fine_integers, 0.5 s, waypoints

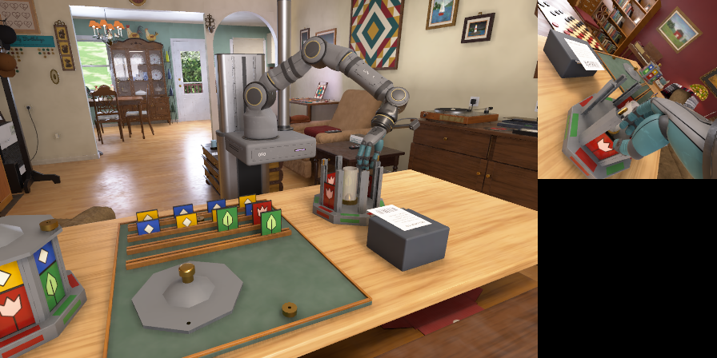R 510 158 122, 2 -9 -100, 22 -97 10, 18, tips 12 24 104, 18 54 105, 3 54 105. Base. Camera 1210 -458 381, -87 37 -32, 40 92 -2
50993,15782,12181,30260,3423,182,1760,1212,2405,10411,1779,5438,10548,305,5413,10497,0,0,0

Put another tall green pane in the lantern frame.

51177,9099,19084,29938,6458,16,1751,1218,2379,10414,1777,5419,10548,308,5378,10500,5,-13,0
